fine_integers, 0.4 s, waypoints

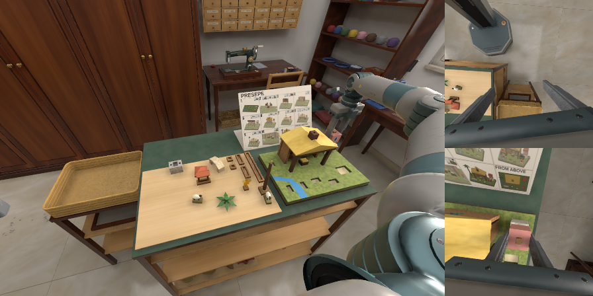R 493 -825 925, -1 1 -100, -22 -98 -1, 49. L 462 316 1150, 0 0 -100, 0 100 0, 128. Base. Head -27 41. Camera 129 -40 1447, 67 -34 -66, -45 -89 0
49285,-82494,92459,-31165,3446,117,4897,46189,31643,115028,24,-31397,-6,12800,0,0,0,-4708,7243

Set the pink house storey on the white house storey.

49299,-82361,92403,-31158,3430,131,3785,46222,31617,115017,24,-31386,-2,12800,-17,-3,4,-4699,7243
